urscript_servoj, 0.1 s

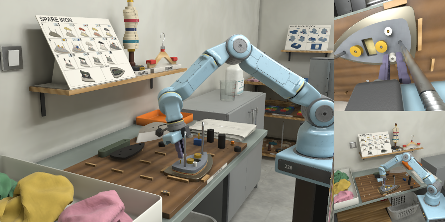R joints 51 50 27 85 -30 71 -150, 530 -288 89, -7 26 -96, 96 27 0, 14. Torso joints 527. Base. Camera 1424 517 513, -69 -69 -22, -70 71 0
servoj([0.8846, 0.8803, 0.4652, 1.4774, -0.5313, 1.2426, -2.6148])
rq_move(207)
set_torso([0.527])
set_base([0.000, 0.000, 0.0000])

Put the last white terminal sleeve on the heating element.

servoj([0.8858, 0.8873, 0.4632, 1.4650, -0.5350, 1.2502, -2.6219])
rq_move(220)
set_base([0.000, 0.000, -0.0002])
